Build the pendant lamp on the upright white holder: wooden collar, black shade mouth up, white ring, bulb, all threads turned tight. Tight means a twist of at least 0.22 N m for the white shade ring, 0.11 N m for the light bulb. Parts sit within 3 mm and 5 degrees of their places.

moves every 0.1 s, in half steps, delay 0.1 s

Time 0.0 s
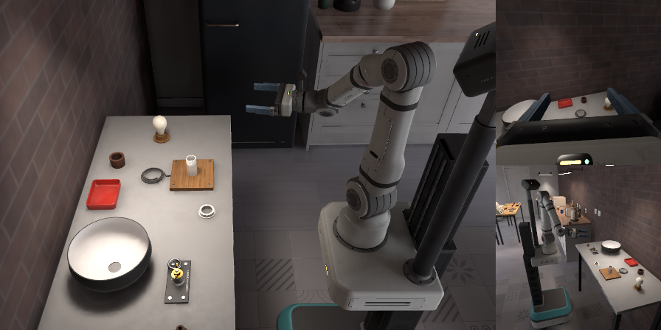C542 R505696546402507520520497598110e589626474

hold
B500500497
B500500491
B500500480
B500500465
R501500501 B500500451
B500500439
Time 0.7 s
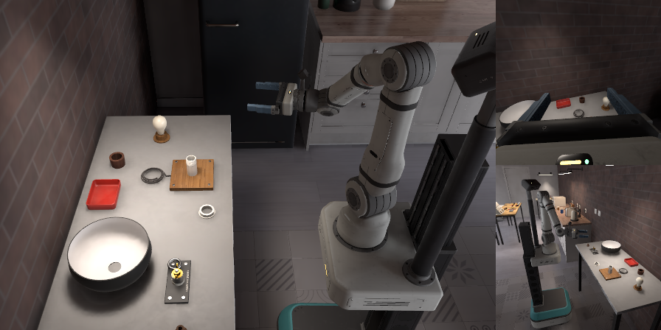C542 R507696548403507522522497597110e589626474

R501500501 B500500427
R501500501 B500500415
B500500406
B500501397
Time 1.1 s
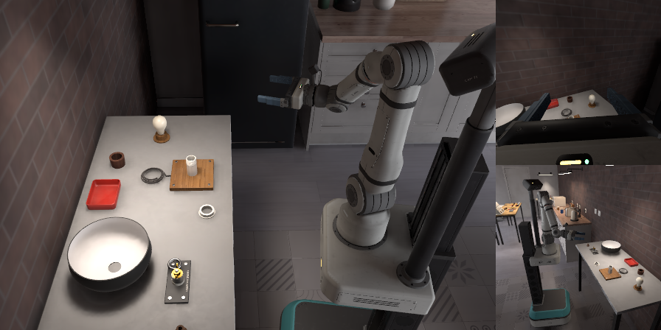C542 R516696559406507533533497594110e589626477

B500501389
R501500501500502500500 B500501382
B500501377
B500502374
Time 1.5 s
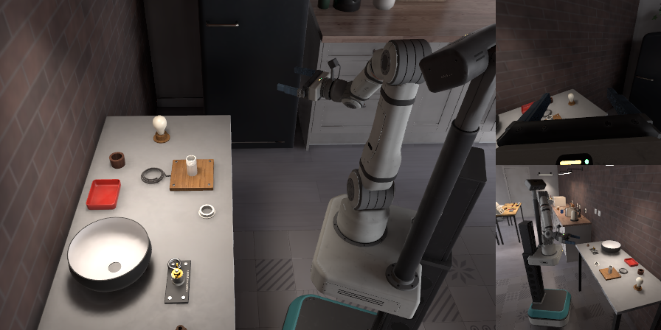C542 R537696577416507553553497584110e590626480

B501501374
B502500376
B499505384
B498505390
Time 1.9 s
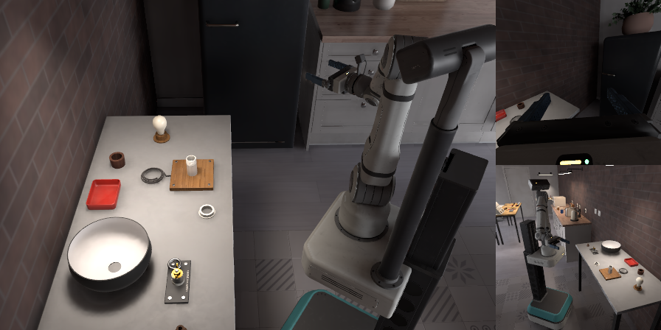C542 R565696593432508573573497568110e592626484

R500496492 B501500403
B500502410
B499506422
B501502435
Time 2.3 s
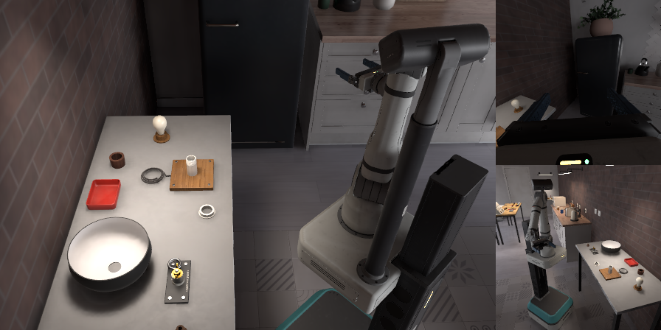C542 R594697599451508587587497549110e595626485

R500504508 B502502442
B501504454
B501504465
R497498497500498500500 B502503476
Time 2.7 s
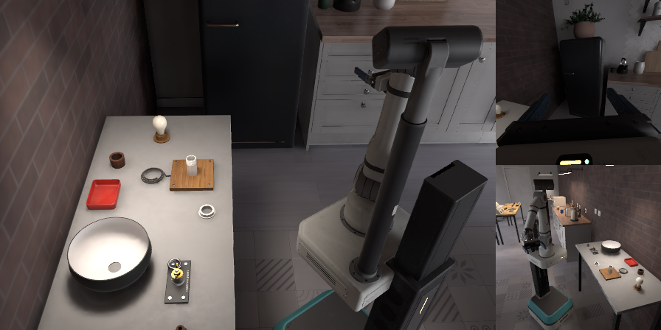C542 R608696598461508592592497539110e596626486

B505503485
R497500500 B513503491
B522503492
B531503492
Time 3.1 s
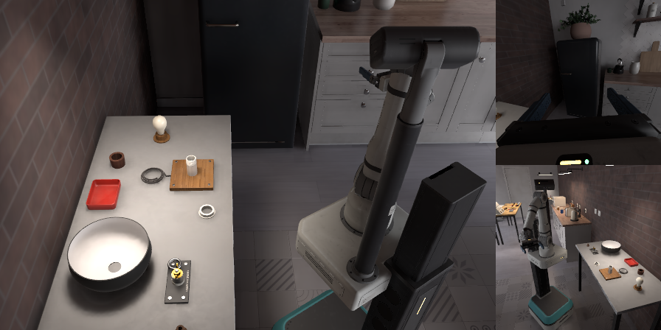C542 R611695597464507593593497536110e596626488

B539502491
B546502489
B551501488
B554501488
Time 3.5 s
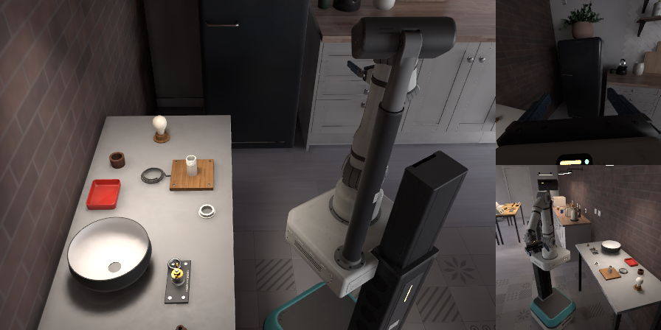C542 R602696610463507593593497537110e588626500

B556500488
B556500488
B553499488
B549499488
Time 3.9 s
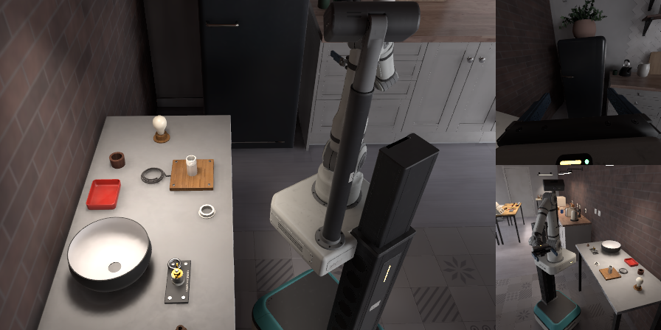C542 R590696628463507593593497537110e576626518

B544499488
B537498488
B528498488
B518498489
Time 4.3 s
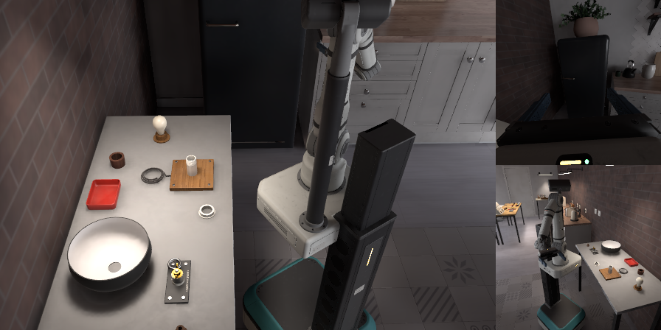C542 R580696643463508593593497537110e566626533

B509498491
hold
hold
hold
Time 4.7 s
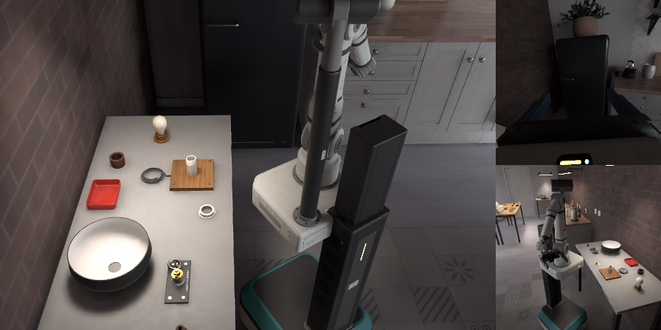C542 R578696647464507593593497536110e563626537

hold
hold
R486506511499498499475 B500500500
R470512521496494499500
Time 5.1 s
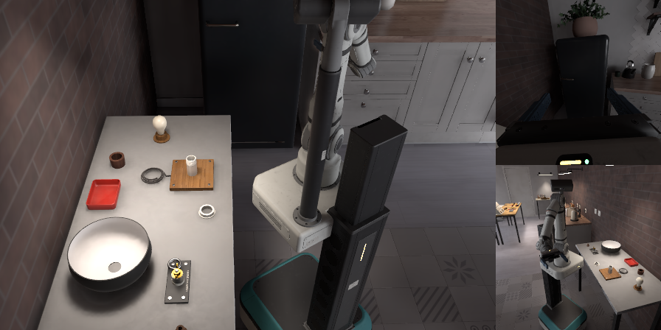C542 R578696647465507593593497536110e563626537

R449520536493490498500
R433526543492488497500
R416532548489486494500
R403536550486484494500
